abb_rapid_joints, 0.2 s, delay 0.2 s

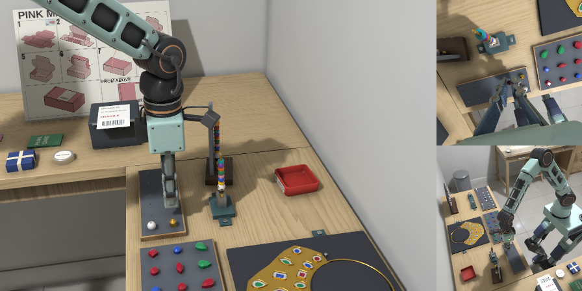R joints 19 31 34 106 -22 50 32, 497 61 57, -1 0 -100, -11 -99 1, 11. Torso joints 322. Base. Camera 404 -637 594, 22 82 -52, 96 -27 -2
MoveAbsJ [18.8,31.1,33.5,106.0,-22.0,50.1,31.7], vmax, fine, tool0;
g_MoveTo 10.9;
Set_torso [321.9];
Set_base [0.0,0.0,0.0];

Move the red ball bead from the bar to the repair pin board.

MoveAbsJ [18.6,31.6,33.2,106.1,-22.3,49.5,31.9], vmax, fine, tool0;
g_MoveTo 6.1;
Set_base [-0.2,0.2,0.0];
